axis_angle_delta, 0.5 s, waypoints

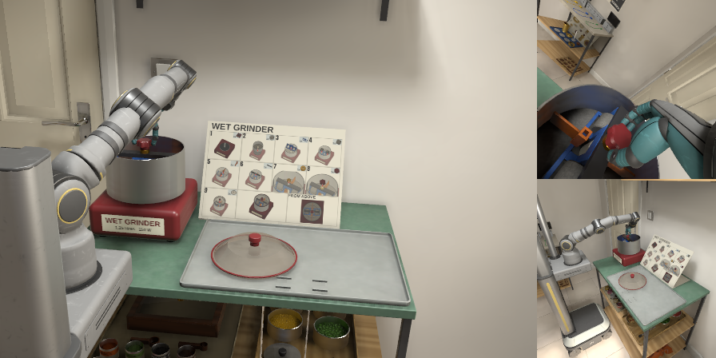R 589 -4 1047, -1 0 -100, 8 100 0, 40, tips 13 13 105, 20 65 105, 5 66 106. Base. Camera -795 -447 1506, 93 6 -37, 8 -100 4

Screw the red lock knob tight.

position: 0.0 0.0 0.0; rotation: 0.00 0.00 -1.00 28.8; gripper: 2.0; thumb: 0.0 0.7 -0.1; index: 0.0 -0.6 0.0; middle: 0.1 -0.5 -0.1
